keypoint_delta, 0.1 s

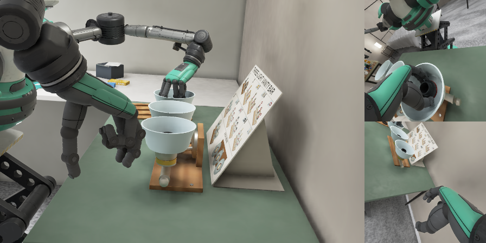R -100 225 506, 1 100 -1, 75 0 66, 62, tips 14 8 124, 23 85 125, 6 85 126, -10 40 66, -22 39 60. L -9 329 1224, 0 100 0, 71 0 71, 43, tips 16 -16 125, 24 -74 125, 6 -74 125, -10 -43 56, -22 -42 51. Base. Camera 457, 2 30 95, 100 -6 0

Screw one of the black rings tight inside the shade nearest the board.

R500500500496500497503500503t500500500i500500500m500500500r500500499l501500500 L500500500497500477500500523t501475495i499512497m500512496r500500500l501500500 B500500500
